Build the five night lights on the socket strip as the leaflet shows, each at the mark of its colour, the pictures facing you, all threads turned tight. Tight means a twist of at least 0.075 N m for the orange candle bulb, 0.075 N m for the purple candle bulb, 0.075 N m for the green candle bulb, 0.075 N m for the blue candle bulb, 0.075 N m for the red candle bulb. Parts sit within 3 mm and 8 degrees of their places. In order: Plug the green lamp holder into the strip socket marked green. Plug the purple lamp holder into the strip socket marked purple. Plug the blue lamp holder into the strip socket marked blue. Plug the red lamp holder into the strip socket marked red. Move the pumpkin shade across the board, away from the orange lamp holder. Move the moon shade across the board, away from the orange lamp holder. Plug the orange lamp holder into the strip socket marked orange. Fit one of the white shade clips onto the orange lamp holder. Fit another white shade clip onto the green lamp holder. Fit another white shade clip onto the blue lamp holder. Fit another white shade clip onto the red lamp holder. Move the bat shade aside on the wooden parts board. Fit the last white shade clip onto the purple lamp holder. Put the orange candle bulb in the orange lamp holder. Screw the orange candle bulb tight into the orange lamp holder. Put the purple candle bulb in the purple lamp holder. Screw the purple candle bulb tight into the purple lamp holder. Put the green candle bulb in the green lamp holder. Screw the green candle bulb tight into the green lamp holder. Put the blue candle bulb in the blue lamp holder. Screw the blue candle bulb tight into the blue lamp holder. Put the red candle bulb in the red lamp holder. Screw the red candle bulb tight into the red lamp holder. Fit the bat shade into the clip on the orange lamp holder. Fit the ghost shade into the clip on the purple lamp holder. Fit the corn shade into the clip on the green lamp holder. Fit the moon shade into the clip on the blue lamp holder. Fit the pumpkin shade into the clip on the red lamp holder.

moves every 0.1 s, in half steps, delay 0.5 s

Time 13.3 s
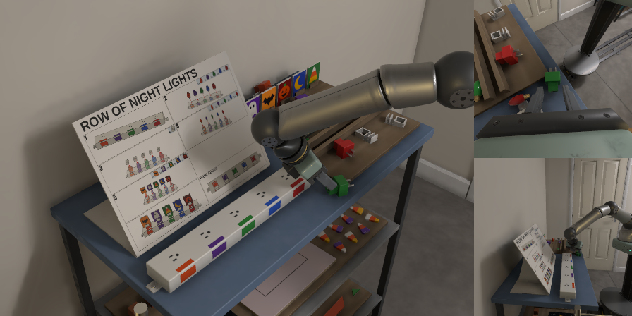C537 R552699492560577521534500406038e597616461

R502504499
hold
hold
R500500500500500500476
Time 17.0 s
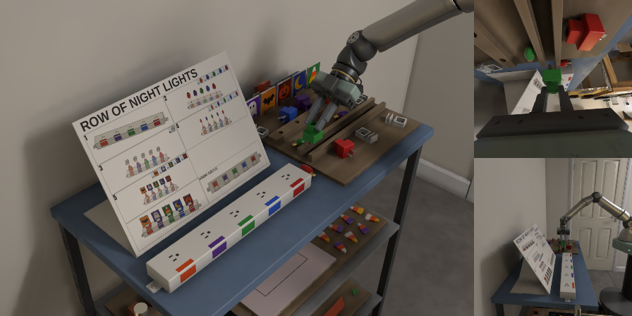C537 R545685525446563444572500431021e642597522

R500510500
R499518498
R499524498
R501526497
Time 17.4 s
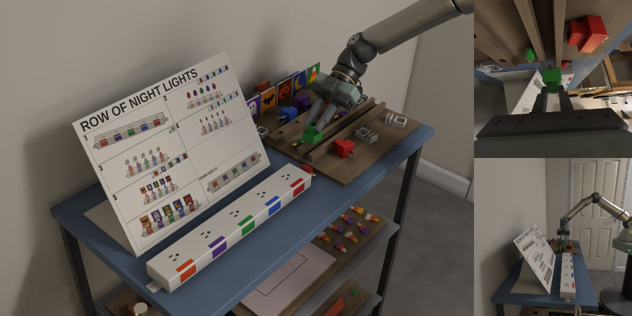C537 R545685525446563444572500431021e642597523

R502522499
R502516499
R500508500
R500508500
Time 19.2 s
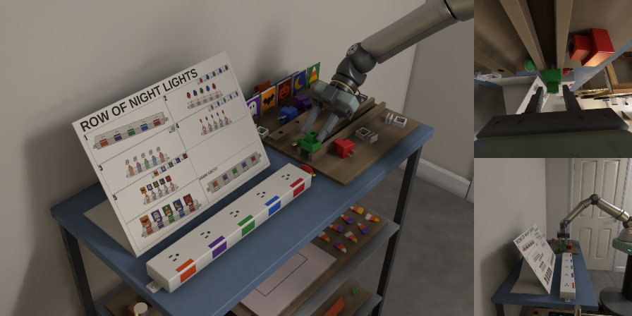C537 R545692525445562444572501431038e641601525

R510470509508500493500
R508470510515500483500
R504474505523500476500
R501484502533500468500
R497492499539500461500
R493496494544500457500
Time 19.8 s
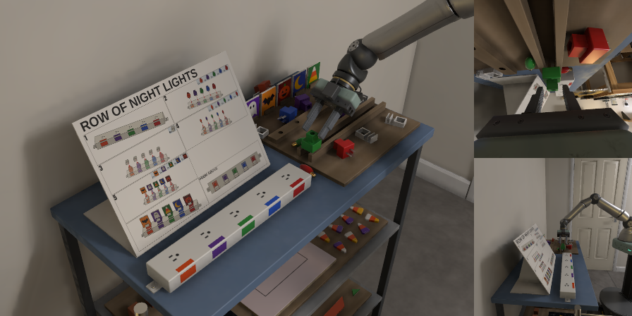C537 R546689526446563444572501431038e642599524

R493498494545500457500
R495500493545500457500
R496502495544500459500
R495504498539500463500
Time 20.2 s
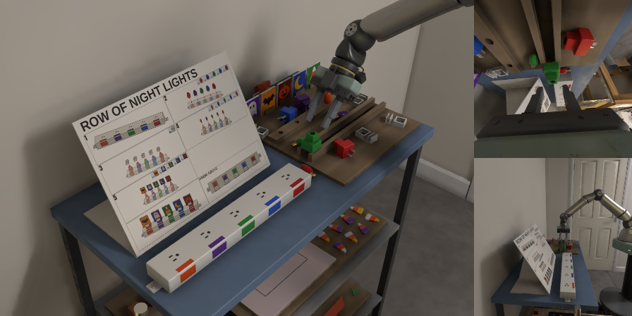C537 R547684527456577454572500431038e637590512

R497506497531500471500
R499508498522500479500
R502506499512500487500
R501502502506500493500
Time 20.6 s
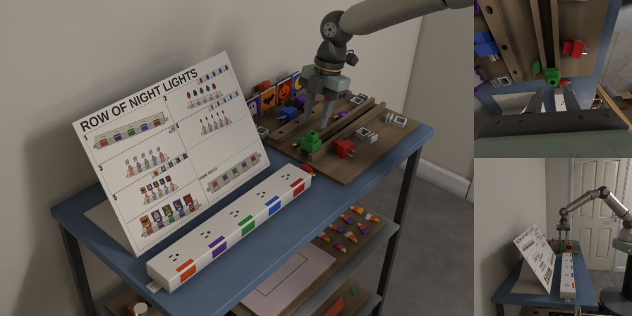C537 R546683526487598486572500431038e625588494

R500502500
hold
hold
hold
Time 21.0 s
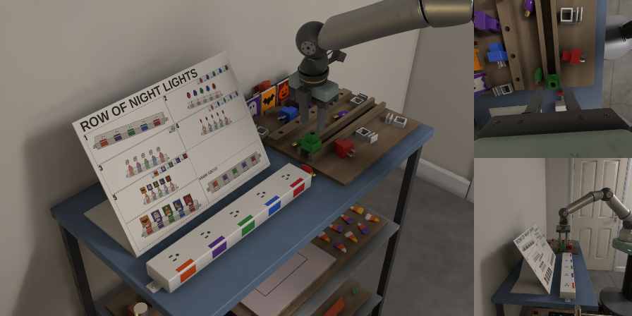C537 R545684526508599508572500431038e615592482

R500508500
R501516502
R501524502
R501530502500502500500
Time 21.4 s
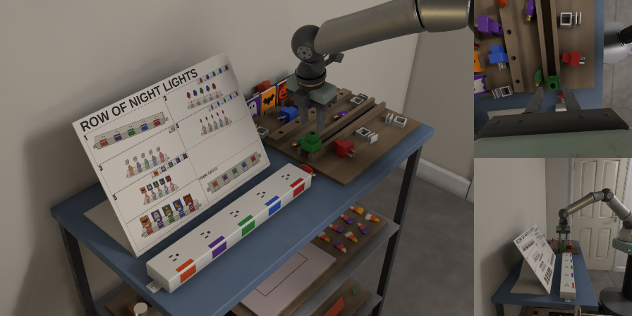C537 R545684526512598512572500431038e614593481

R503532501
R503528501
R501518502
R501510502
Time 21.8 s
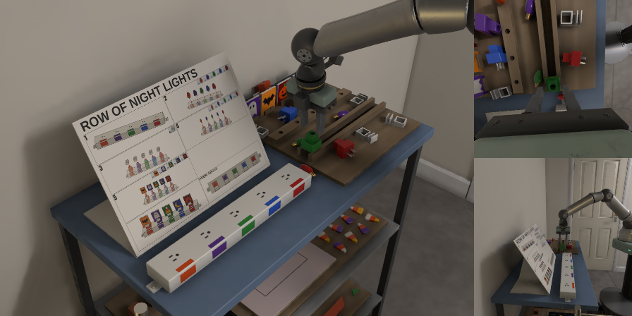C537 R546687526512598512572500431038e613594481

R500504500
hold
R500500500500500500476
hold
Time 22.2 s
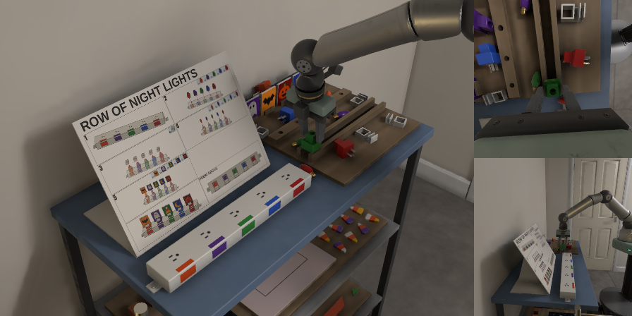C537 R546693526513598512571500430038e612596482

hold
hold
hold
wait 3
R500500500500500500492
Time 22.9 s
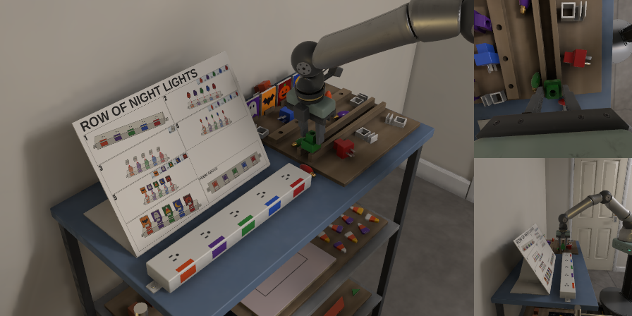C537 R546694526513598512571500430038e611597482

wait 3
R500492500
R499484498
R495472493500494500500
R489462487498486501500
R477456473498474501500
R466460457496460501500
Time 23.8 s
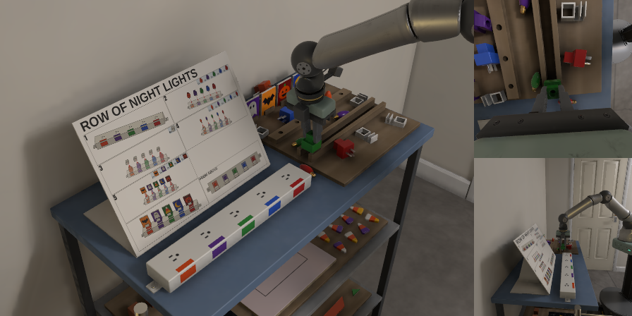C537 R546694526513598512571500430021e611597482

R452470437496450501500
R441478426496444501500
R433488417496440501500e485514484
R433492415497442503500e481518484
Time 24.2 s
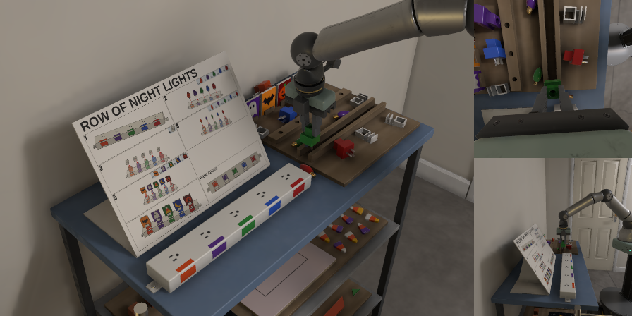C537 R544687524511599513577500436021e613595481

R432496413499444503500e476526477
R431498411501442502500
R430500413501442502500
R431504415501442504500
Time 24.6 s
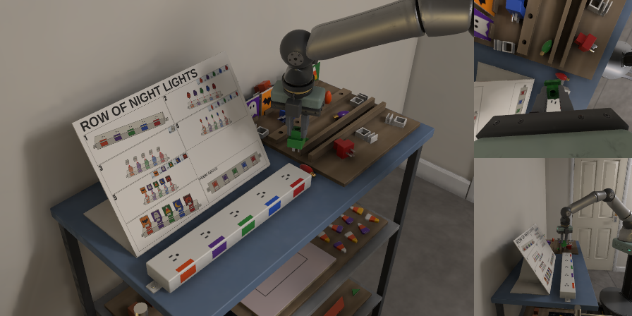C537 R533681510505599513596499471021e612594477

R433510417503442503500
R439514421503442503500
R449518434503448503500
R460520451505456502500
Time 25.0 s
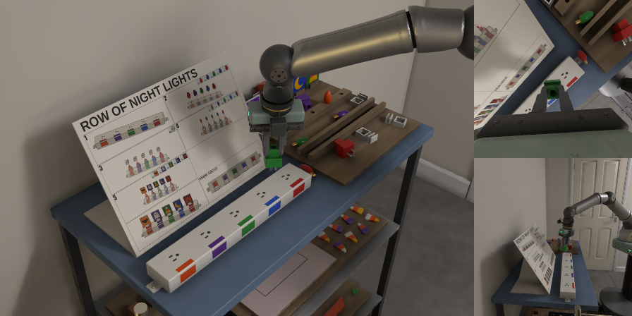C537 R518680490498599513599500515021e607600473

R472520468503468503500
R484516481503482501500
R493508494501492502500
hold
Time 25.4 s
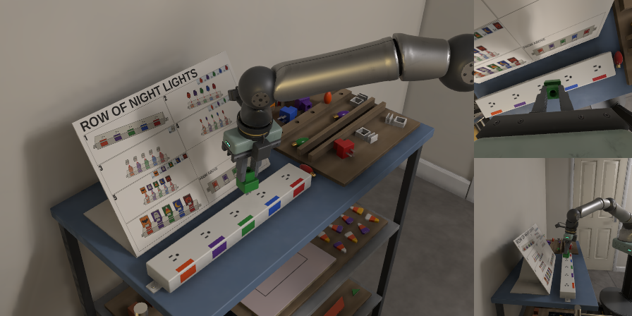C537 R504682472490599513583501556021e600611466

R501500502500500500500
hold
hold
hold
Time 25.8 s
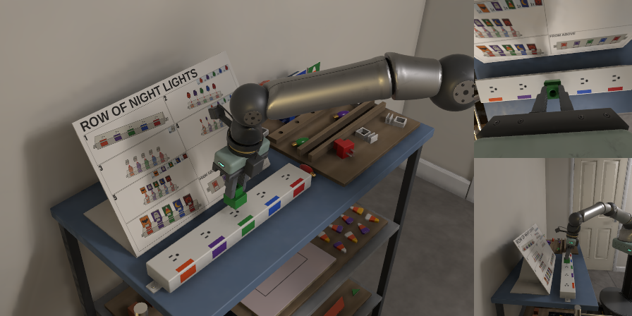C537 R498686466487598513569500572021e596619462

R502502499
R501506497
R500510500
R500516500
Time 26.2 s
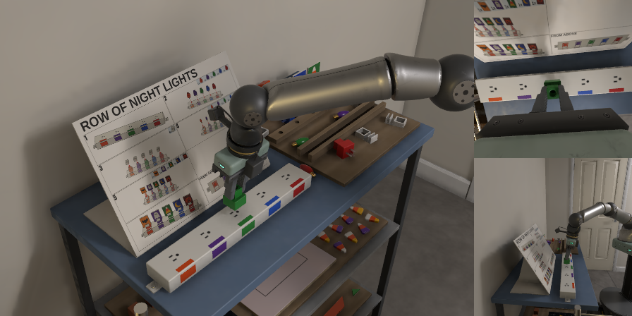C537 R498686466487598513569500572021e596619462

R502518499
R502516499
R502512499
R499510498
hold
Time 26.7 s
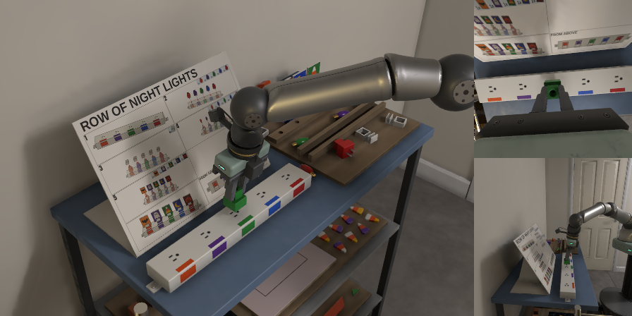C537 R498687466486598513569500572021e596619462

hold
R502504499
hold
hold
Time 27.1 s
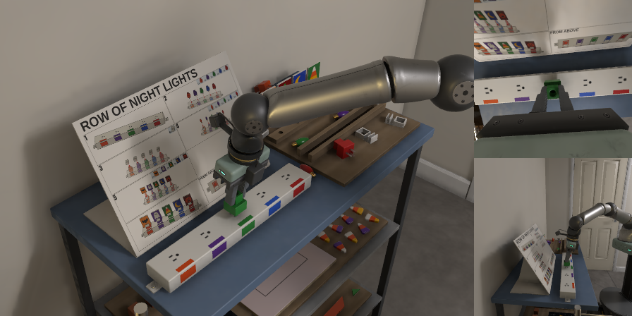C537 R498690466486598513569500572021e596619462

R502508499
R502510499
R502516499
R502524499
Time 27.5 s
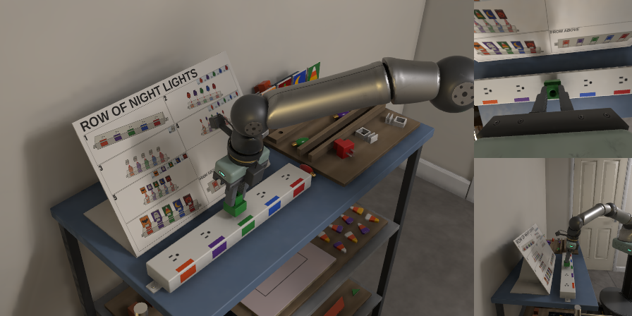C537 R498691466486598513569500572021e596619462

R499528498
R501530497
R502530499
R502530499
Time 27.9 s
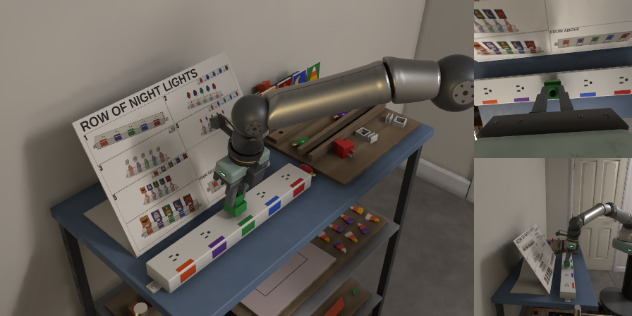C537 R498691466486598513569500572021e596619462

hold
hold
hold
R498502501500500500500
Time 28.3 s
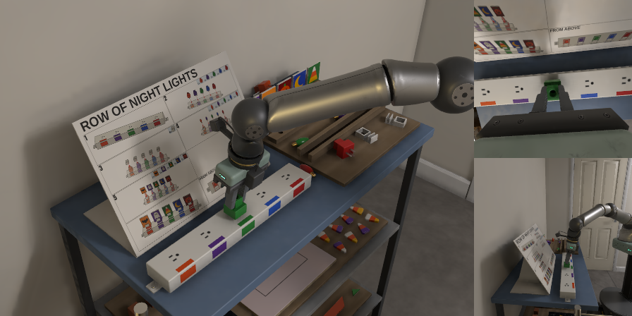C537 R498693466486598513569501572021e596620462

hold
hold
hold
R500500500500500500500
hold
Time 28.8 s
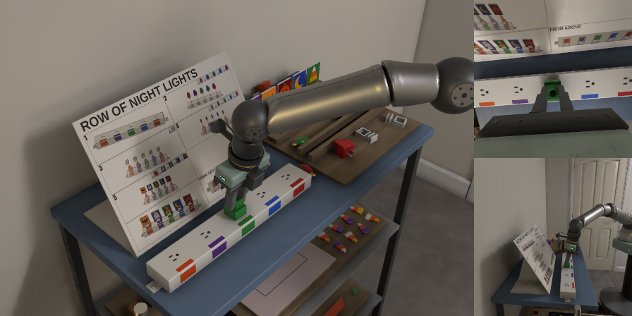C537 R498694466486598513569501572021e596620462

hold
hold
R500500500500500500517
hold
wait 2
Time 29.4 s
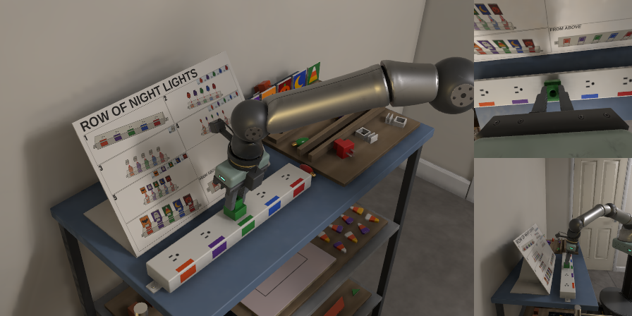C537 R498694466486598513569500572021e596620462

R500502500
R500506500
R502504499499500498500
R504486499
R503464503502500499500
R510452515503502503500
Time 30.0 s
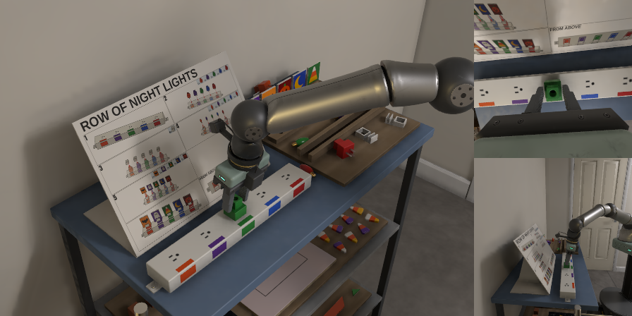C537 R498694466486598513569500572038e596620462

R518452530506504504500
R527458554508506505500
R535470574508506505503
R542484591511508506500
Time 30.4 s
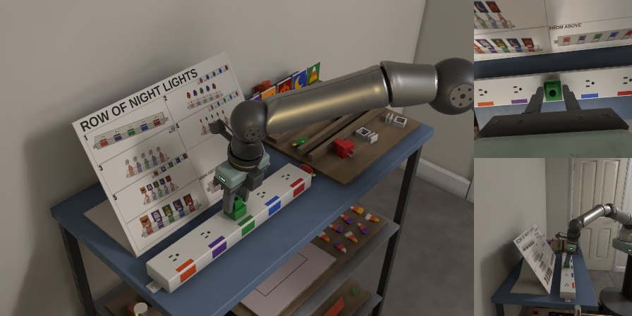C537 R499693466487598513569500572038e596620462

R544492597511508506500
R545498599511508506500
R546502602511508506503
R545504600509506507500
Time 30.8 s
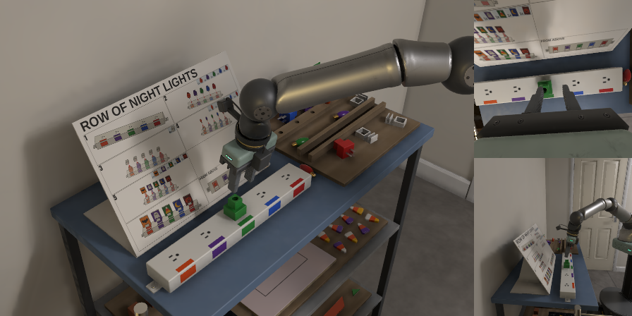C537 R502683473484597517571499570038e601609464

R546504602509506507500
R546504602508506505500
R543506599508506505500
R544506601509508507500e521488533
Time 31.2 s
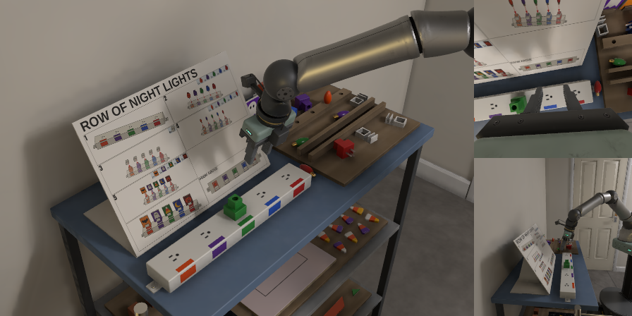C537 R512681494481595526575497566041e609597470

R545506600509508507504
R545508600509506507500
R545510600509506507505
R544510601510506509500
